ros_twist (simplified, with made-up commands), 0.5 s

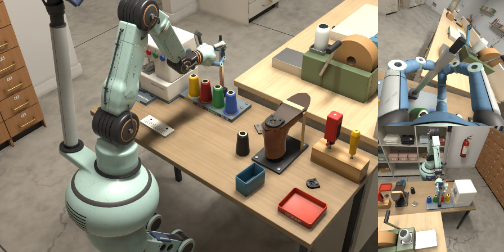R 581 47 1051, 97 -4 -24, -4 -100 2, 10, tips 0 -21 132, 6 7 130, -7 7 130. Base. Camera -688 -1047 2025, 53 56 -63, 68 -73 -7

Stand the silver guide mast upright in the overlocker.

twist: {linear: {x: 0.000, y: 0.000, z: -0.025}, angular: {x: 0.00, y: 0.00, z: 0.00}}
gripper: {position: 0.000}
thumb: {thumb_x: 0.000, thumb_y: 0.000, thumb_z: 0.000}
index: {index_x: 0.000, index_y: 0.000, index_z: 0.000}
middle: {middle_x: 0.000, middle_y: 0.000, middle_z: 0.000}
cmd_vel: {linear: {x: 0.000, y: 0.000}, angular: {z: 0.000}}
